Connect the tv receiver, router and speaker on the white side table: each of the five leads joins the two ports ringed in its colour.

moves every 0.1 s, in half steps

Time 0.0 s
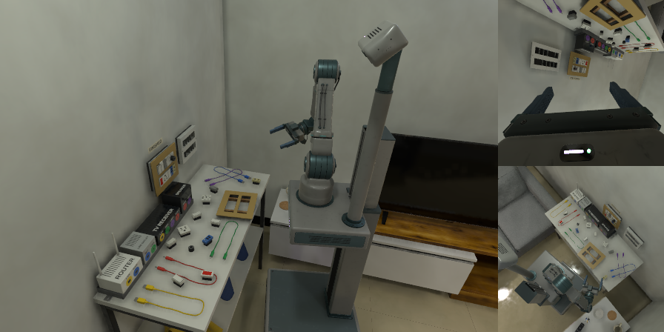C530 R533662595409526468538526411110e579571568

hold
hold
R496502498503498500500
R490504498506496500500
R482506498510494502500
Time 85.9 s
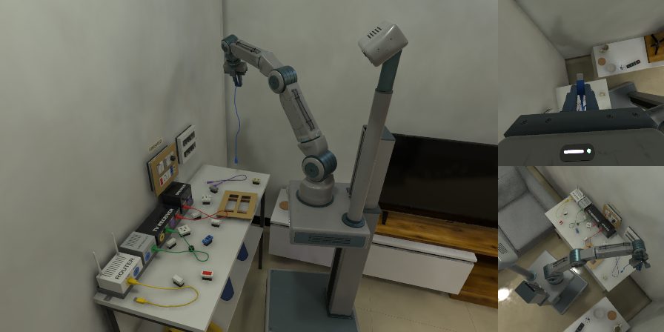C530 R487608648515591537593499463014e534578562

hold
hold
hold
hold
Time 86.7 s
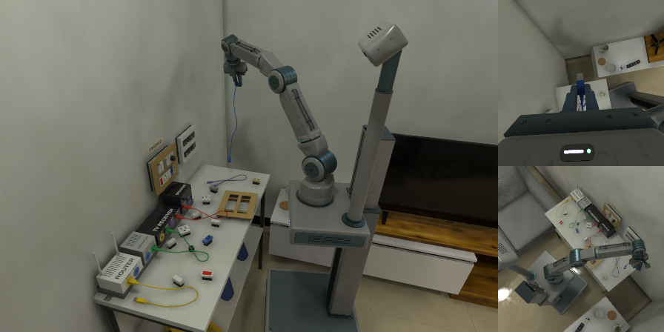C530 R487608648515591537593499463014e534578562

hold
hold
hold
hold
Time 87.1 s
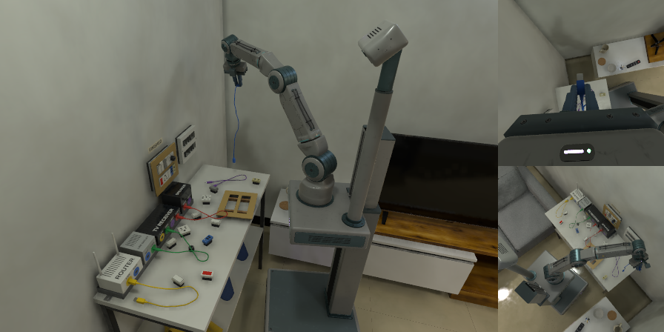C530 R487608648515591537593499463014e534578562

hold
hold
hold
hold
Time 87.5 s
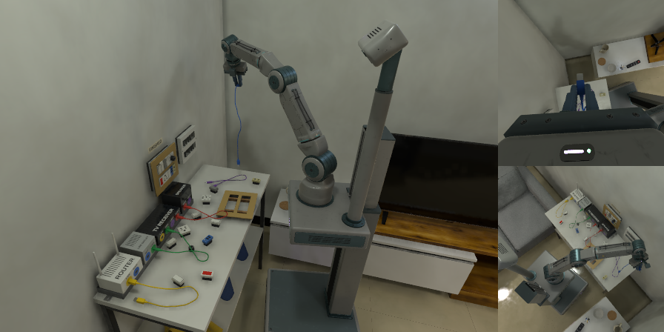C530 R487608648515591537593499463014e534578562

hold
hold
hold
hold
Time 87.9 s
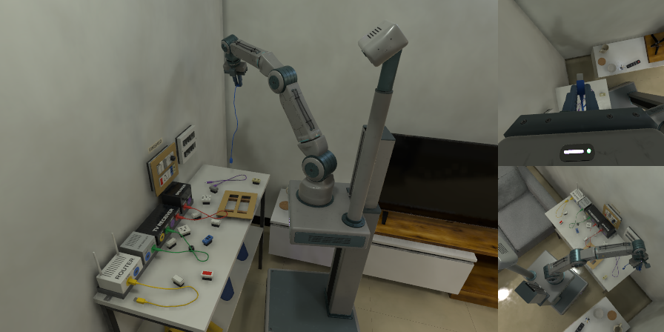C530 R487608648515591537593499463014e534578562

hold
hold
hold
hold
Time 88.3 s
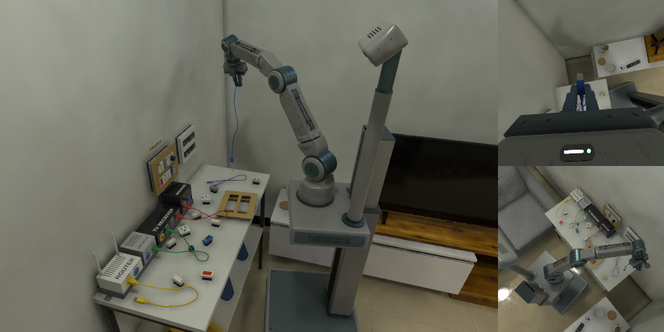C530 R487608648515591537593499463014e534578562

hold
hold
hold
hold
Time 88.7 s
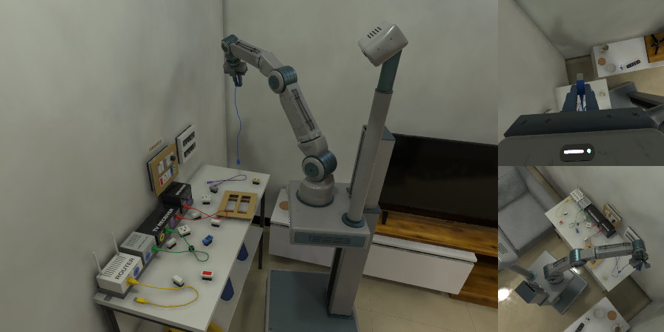C530 R487608648515591537593499463014e534578562

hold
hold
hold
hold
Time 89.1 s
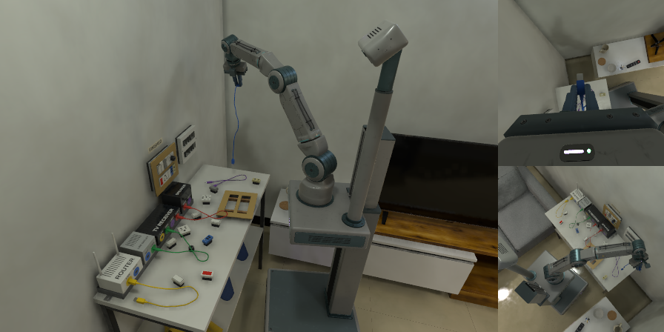C530 R487608648515591537593499463014e534578562

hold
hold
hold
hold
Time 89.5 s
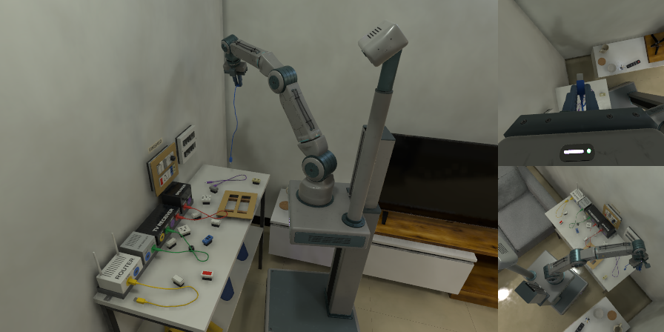C530 R487608648515591537593499463014e534578562

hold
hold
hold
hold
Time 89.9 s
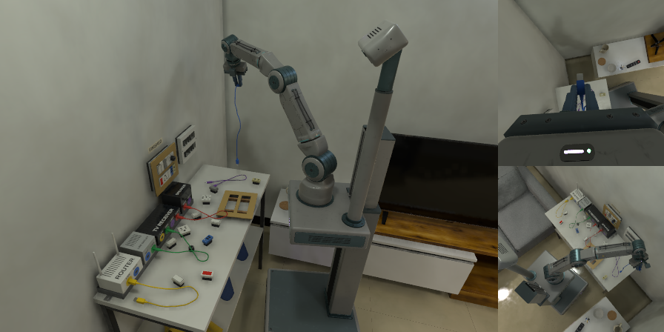C530 R487608648515591537593499463014e534578562

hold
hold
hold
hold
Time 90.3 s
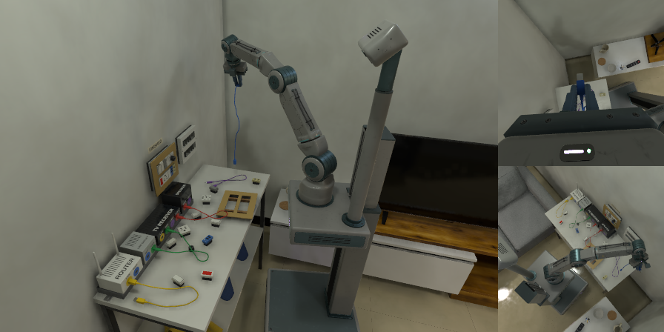C530 R487608648515591537593499463014e534578562

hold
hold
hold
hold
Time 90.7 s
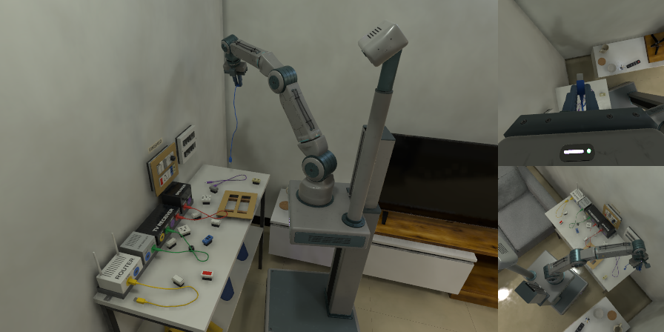C530 R487608648515591537593499463014e534578562

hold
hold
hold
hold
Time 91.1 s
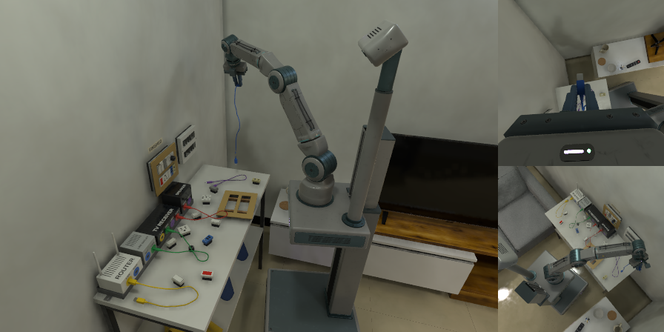C530 R487608648515591537593499463014e534578562

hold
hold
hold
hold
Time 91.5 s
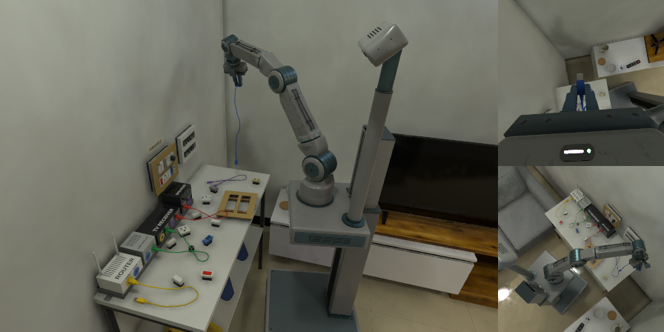C530 R487608648515591537593499463014e534578562

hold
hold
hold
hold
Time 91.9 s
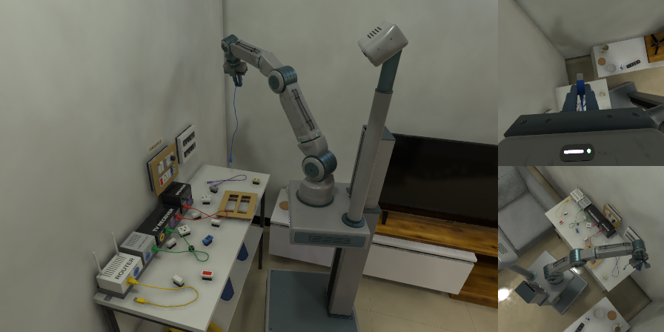C530 R487608648515591537593499463014e534578562

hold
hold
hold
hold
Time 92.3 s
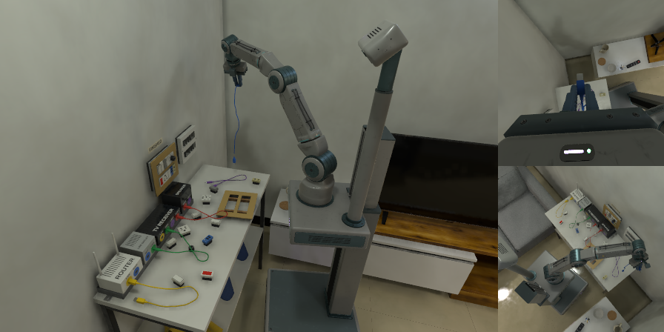C530 R487608648515591537593499463014e534578562

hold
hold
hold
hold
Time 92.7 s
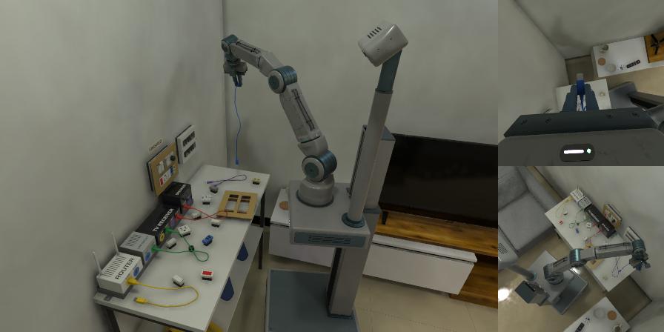C530 R487608648515591537593499463014e534578562

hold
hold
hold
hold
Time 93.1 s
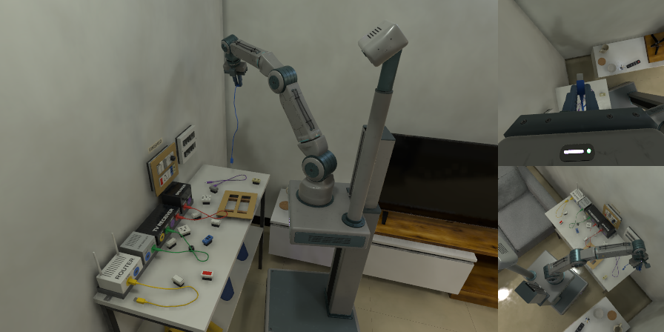C530 R487608648515591537593499463014e534578562

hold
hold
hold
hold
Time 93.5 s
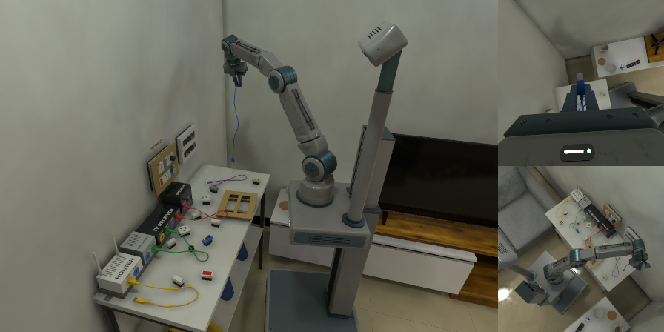C530 R487608648515591537593499463014e534578562

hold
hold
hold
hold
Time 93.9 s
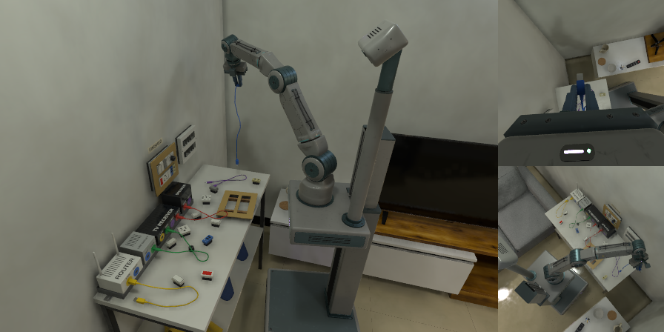C530 R487608648515591537593499463014e534578562

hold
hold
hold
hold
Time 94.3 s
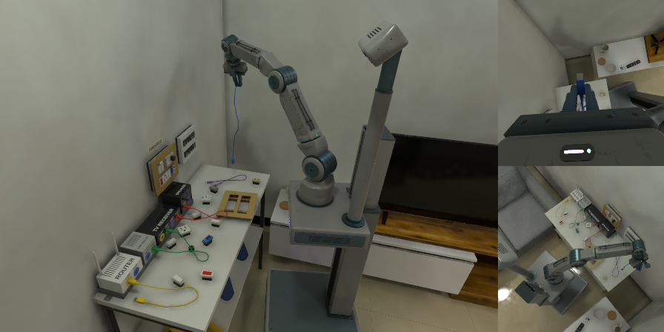C530 R487608648515591537593499463014e534578562

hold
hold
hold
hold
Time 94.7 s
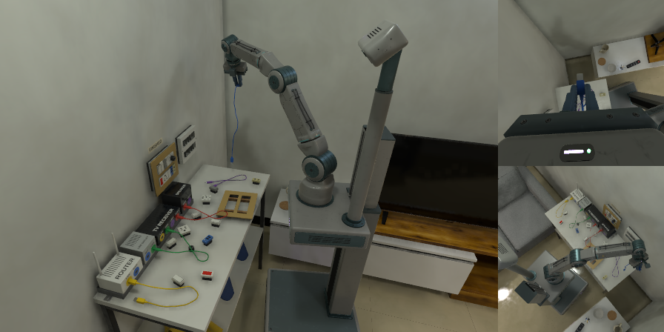C530 R487608648515591537593499463014e534578562

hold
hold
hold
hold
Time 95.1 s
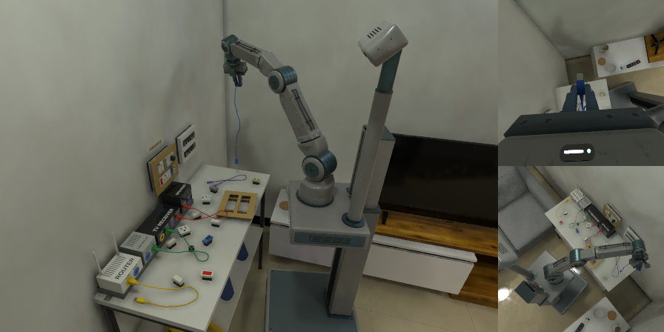C530 R487608648515591537593499463014e534578562

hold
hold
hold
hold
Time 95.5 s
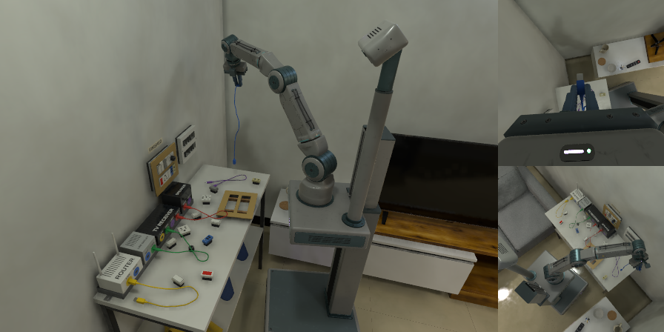C530 R487608648515591537593499463014e534578562

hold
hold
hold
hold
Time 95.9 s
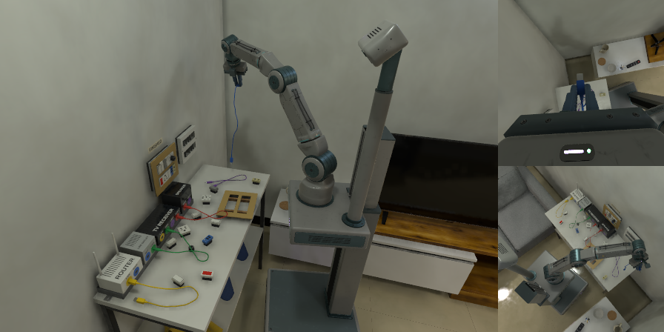C530 R487608648515591537593499463014e534578562

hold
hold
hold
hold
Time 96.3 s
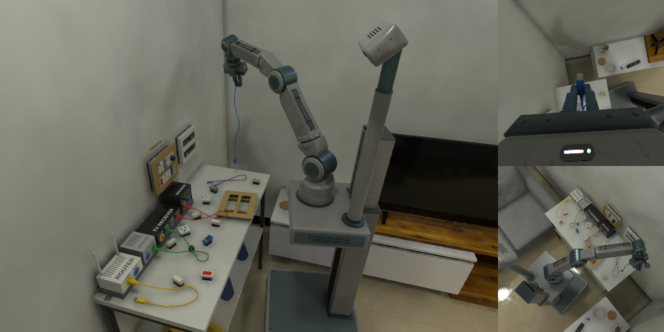C530 R487608648515591537593499463014e534578562

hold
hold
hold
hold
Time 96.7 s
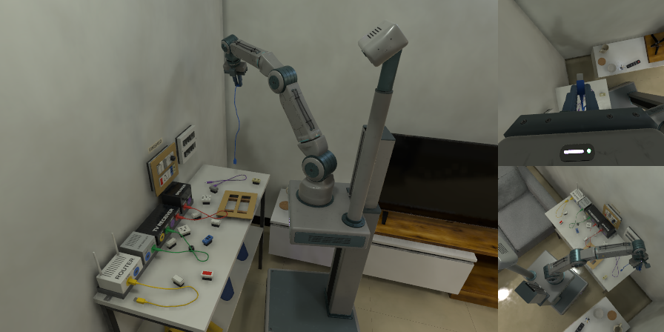C530 R487608648515591537593499463014e534578562

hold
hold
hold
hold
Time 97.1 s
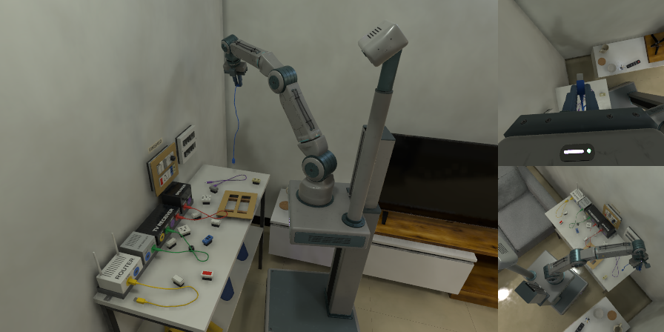C530 R487608648515591537593499463014e534578562

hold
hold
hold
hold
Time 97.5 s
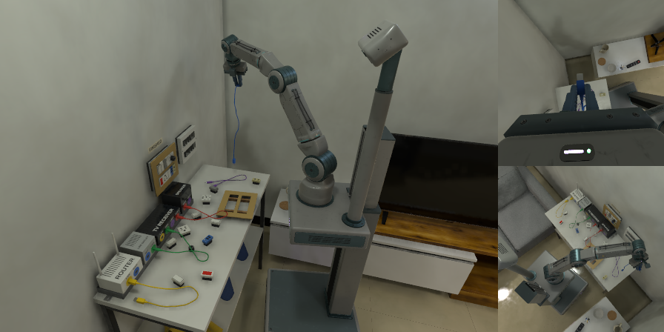C530 R487608648515591537593499463014e534578562

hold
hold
R500498497
R499498490500498500500
R498500483500496500500
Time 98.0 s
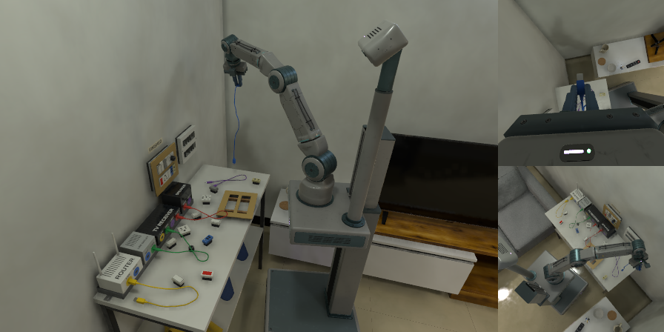C530 R487608647515591537593499463014e534577562

R497500476500496500500
R497500470500494500500
R496500460500492500500
R495500450500492500500
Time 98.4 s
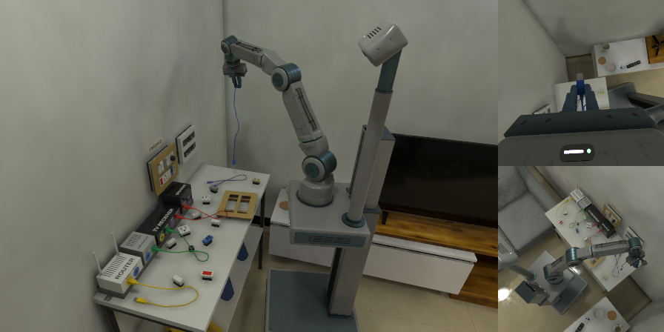C530 R486609641514591538595499467014e537574556

R494500443500492500500
R491502437500490500500
R491502429500488500500
R490502419500486500500
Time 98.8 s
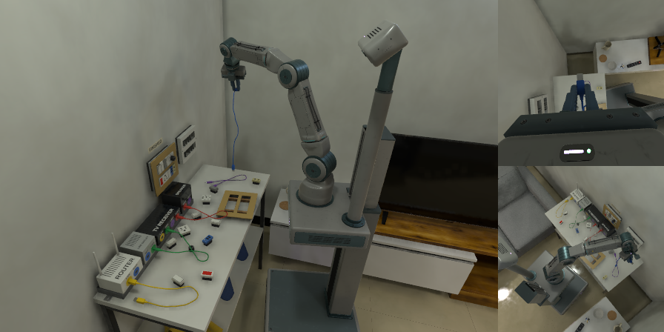C530 R484609628511591539597500475014e543568547

R488502410499484501500
R488502405499484501500
R489502403500482500500
R488502402500482500500
